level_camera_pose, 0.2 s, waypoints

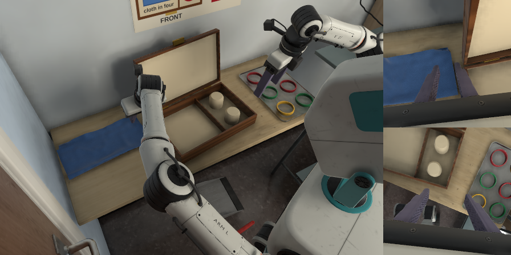R 258 639 706, -15 98 15, 72 0 69, 82. L -170 758 671, -27 89 37, 86 4 52, 35. Base. Camera 1652, 2 77 64, 100 -2 0
R564660427485598515572500569082 L457690418473589537586504552035 B500500500

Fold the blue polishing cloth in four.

L457693419472589536584504554035
